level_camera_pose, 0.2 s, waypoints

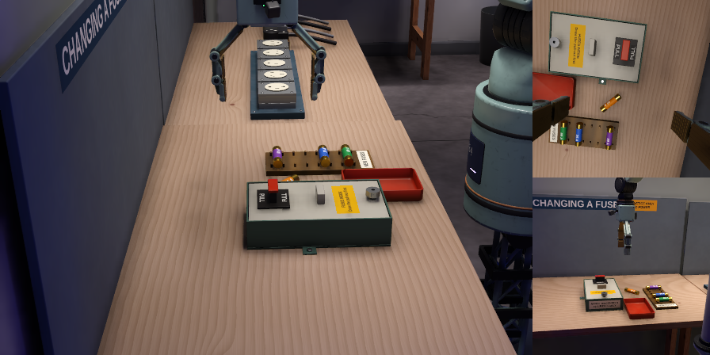R -4 522 1478, 0 100 0, -100 0 0, 174. Camera 756, -1 43 90, 100 2 0
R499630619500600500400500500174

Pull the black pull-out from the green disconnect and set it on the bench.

R499630614500600500400500499134
